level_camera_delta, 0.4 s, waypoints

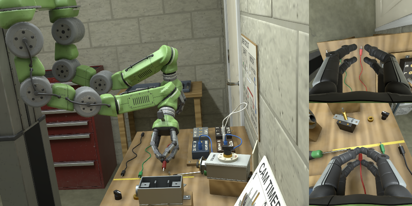R -19 491 1142, -15 71 -69, -97 2 23, 0, tips 18 -5 146, 18 5 147, -18 8 147, -18 -9 147. L 44 440 1528, 4 99 17, 97 0 -26, 16, tips 18 16 147, 18 -16 147, -18 -16 146, -18 16 146. Base. Camera 544, -3 25 97, 99 10 0

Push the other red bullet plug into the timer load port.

R501493508532501492500t500514493i500479489m500478489r500521489 L499507493521500494501t500500500i500500500m500500500r500500500 B500500500
